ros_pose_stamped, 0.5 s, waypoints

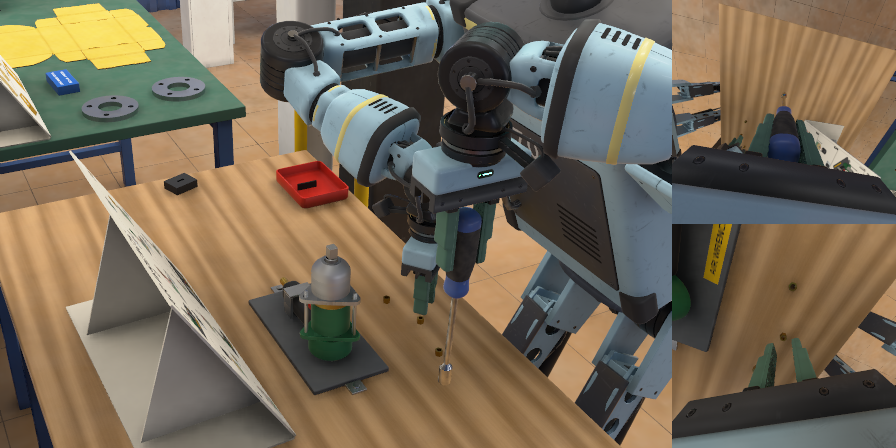R 286 -8 43, 0 0 -100, -77 -64 0, 23. L 437 273 334, 1 0 -100, 100 -1 1, 29. Base. Camera 924 925 849, -39 -76 -51, -89 45 2
right_pose: {position: {x: 0.2864, y: -0.0078, z: 0.0433}, orientation: {x: 0.905, y: -0.426, z: 0.003, w: 0.001}}
right_gripper: {position: 0.0228}
left_pose: {position: {x: 0.4369, y: 0.2731, z: 0.3338}, orientation: {x: 0.712, y: 0.702, z: 0.001, w: 0.004}}
left_gripper: {position: 0.0289}
base: {forward: 0.0000, left: 0.0000, turn_left: 0.000}

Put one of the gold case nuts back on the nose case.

right_pose: {position: {x: 0.2852, y: -0.0066, z: 0.0136}, orientation: {x: 0.902, y: -0.431, z: 0.003, w: 0.000}}
left_pose: {position: {x: 0.4366, y: 0.2729, z: 0.3338}, orientation: {x: 0.712, y: 0.702, z: 0.001, w: 0.004}}
left_gripper: {position: 0.0000}
